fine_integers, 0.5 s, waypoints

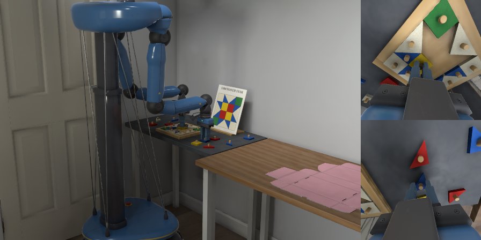R 361 -272 26, 0 0 -100, 0 -100 0, 26. L 413 -5 38, 0 0 -100, -81 -59 0, 11. Base. Camera -1365 -2098 810, 62 74 -26, 77 -64 0
36084,-27195,2568,-31399,76,11,2565,41338,-486,3787,-28026,14170,25,1065,0,0,0

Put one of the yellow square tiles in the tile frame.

36087,-27199,2527,-31398,-61,20,238,41331,-480,3764,-27984,14255,33,2066,-1,8,3
